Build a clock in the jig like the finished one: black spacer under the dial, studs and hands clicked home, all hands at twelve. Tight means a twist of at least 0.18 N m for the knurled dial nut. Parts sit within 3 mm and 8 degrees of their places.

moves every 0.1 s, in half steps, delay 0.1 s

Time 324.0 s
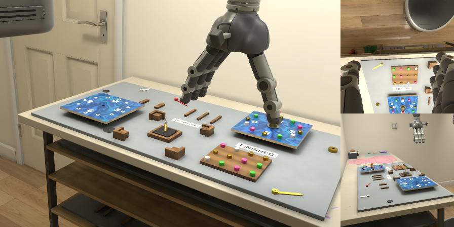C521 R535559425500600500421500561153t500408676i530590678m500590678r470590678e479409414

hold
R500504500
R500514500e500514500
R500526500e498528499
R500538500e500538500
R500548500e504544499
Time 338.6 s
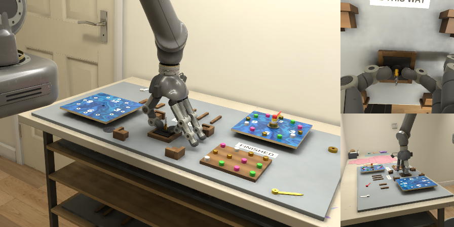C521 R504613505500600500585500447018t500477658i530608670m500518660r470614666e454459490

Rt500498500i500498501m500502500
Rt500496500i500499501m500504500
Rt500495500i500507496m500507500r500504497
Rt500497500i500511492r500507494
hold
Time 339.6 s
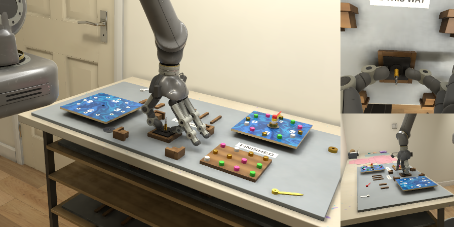C521 R504613505500600500585500447030t500472658i530621661m500526660r470621661e454459490

R500446500
R498432499r500505496
R500428500
R500436500
R500462500
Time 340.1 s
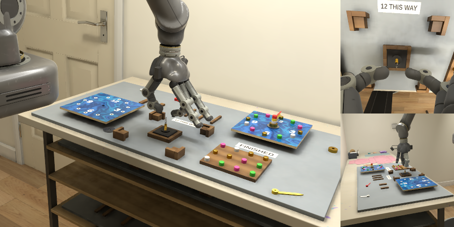C521 R504597505501600501585500447030t500472658i530623659m500526660r470623658e447450485

hold
hold
hold
Rr500499501
Rt500493508i500498502m500507507r500495504
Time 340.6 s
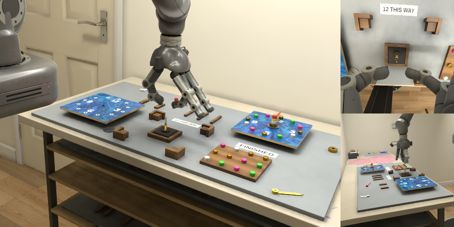C521 R504593505500600500585500447030t500472658i530623659m500526660r470625657e444447483

Rt500476518i500488509m500527518r500484512
Rt500452520i500476516m500550519r500473518
Rt500447512i500478514m500555510r500472517
Rt500460503i500487507r500479511
Rt500476497m500519497
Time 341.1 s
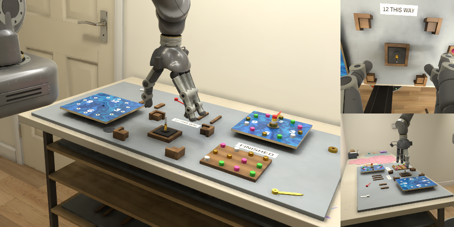C521 R504593505500600500585500447131t500425679i530596678m500579680r470598675e445447483

Rt500488497
hold
R497496503t500502499i500496498m500496500r500495500
R482484515504500508500t500511500i500488498m500488500r500488500
R465474528509500516500r500488500
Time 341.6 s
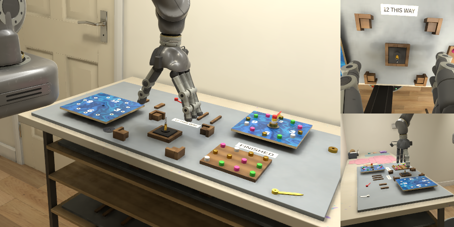C521 R502591507498600501585502447149t500413677i530584681m500585679r470585679e444447482

R453478537516500527500t500510499m500489499r500489499
R445488542524500536500t500507499i500491499m500489500r500489500
R444496544527500543500t500507500i500489500m500489500r500489500
R442502543528500546500t500506500i500489500m500488500r500488500
R442508545528500546500t500507500i500489500m500489500r500488500e566536498
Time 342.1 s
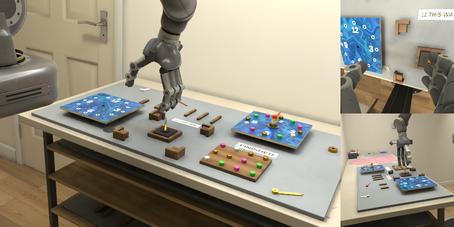C521 R488588517469593519579536451121t500424676i530570678m500568678r470569678e452446476

R444514546526500541500t500507500i500489500m500489500r500488500
R449516542519500530500t500508499i500489500m500488500r500488500
R457516532512502519500t500509499i500489500m500488500r500488500
R475510517t500509500i500489500m500488500r500488500
R492504506t500510500i500488500m500488500r500488500
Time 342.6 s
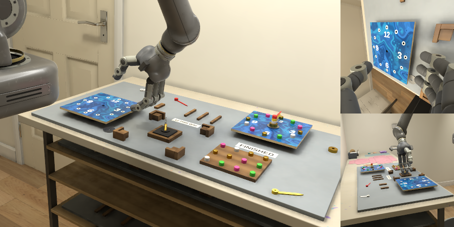C521 R474591528446577534565564459093t500435676i530554678m500551678r470551678e465454478

Rt500511500i500488500m500488500r500488500
Rt500511500i500488500m500488500r500488500
Rt500510500i500488500m500488500r500488500
Rt500511500i500488500m500488500r500488500
Rt500512500i500488500m500495500r500495500
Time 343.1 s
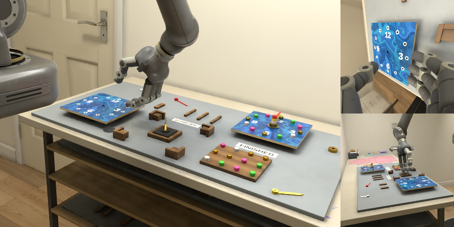C521 R474591529446577534565564459062t500449676i530537678m500534678r470533678e465455478

Rt500512500i500494500m500495500r500495500
Rt500512500i500495500m500497500
Rt500513500
Rt500501500
Rt500504499i500497499m500497499r500497499
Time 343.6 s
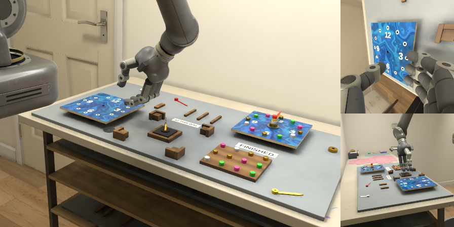C521 R474591529446577534565564459039t500465676i530527678m500527678r470527678e465455478

R498508499t500505500i500499500m500499500r500499500
R492528497500498500500t500507498i500498499m500498499r500498499
R490544499t500509498i500496499m500497499r500497499
R491552501t500501500i500501500m500501500r500501500
R495550502t500503500i500499500m500499500r500499500
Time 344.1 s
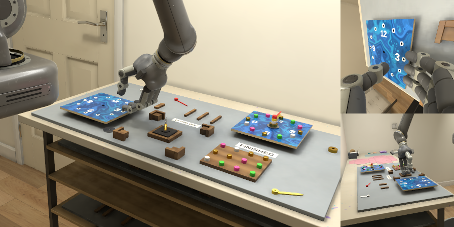C521 R472598529445577533565564460029t500472675i530524677m500524677r470524677e467458480

R497542501t500499501i500503501m500502501r500502501
R498534499
R497524501
R495514502m500501500r500501500
R490508505
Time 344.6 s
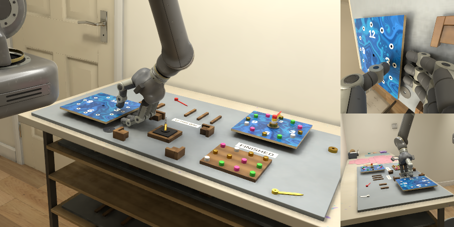C521 R471608529445577534565564460031t500472676i530526678m500526678r470526678e472466484

R484504509
R482500510
R481500512
R481500512
R484498509502500501500
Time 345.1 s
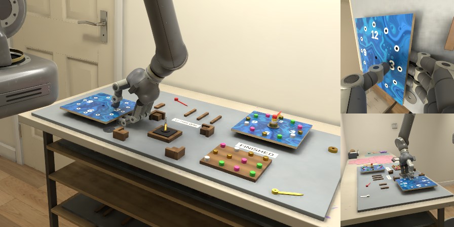C521 R467609532445577534565564460032t500472676i530526678m500526678r470526678e470466485

R490492505505500504500
R497488501506500508500t500504500i500495500m500495500r500495500
R503486499506500513500
R505486498509500516500t500504500i500494500
R508486494510500518500t500504500i500494500m500495500r500495500
